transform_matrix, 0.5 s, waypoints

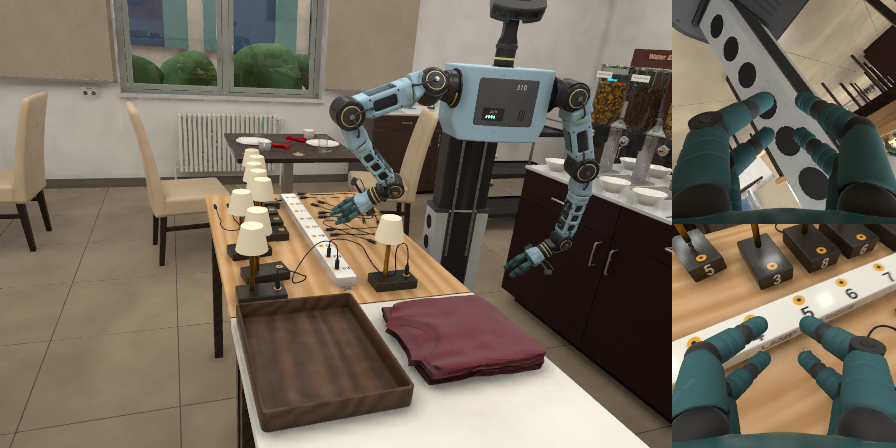R 2 -485 898, -23 -79 -57, -96 29 0, 26, tips 18 -21 131, 19 21 131, -19 21 131, -19 -21 131. L -27 223 667, -10 -77 -63, 66 -53 53, 17, tips 19 17 131, 19 -17 131, -19 -16 131, -19 17 131. Base. Camera 1550 -751 1465, -92 16 -36, 14 99 7
right matrix: -0.165 -0.959 -0.233 0.002 -0.545 0.285 -0.789 -0.485 0.822 -0.003 -0.569 0.898; gripper: 0.026; thumb: 0.018 -0.021 0.131; index: 0.019 0.021 0.131; middle: -0.019 0.021 0.131; ring: -0.019 -0.021 0.131
left matrix: 0.742 0.663 -0.099 -0.027 0.368 -0.527 -0.766 0.223 -0.560 0.532 -0.635 0.667; gripper: 0.017; thumb: 0.019 0.017 0.131; index: 0.019 -0.017 0.131; middle: -0.019 -0.016 0.131; ring: -0.019 0.017 0.131
base: 0.000 0.000 0.000

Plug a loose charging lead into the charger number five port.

right matrix: 0.055 -0.988 0.147 -0.044 -0.327 -0.157 -0.932 -0.474 0.943 0.003 -0.332 0.864
left gripper: 0.018; thumb: 0.019 0.016 0.131; middle: -0.019 -0.017 0.131
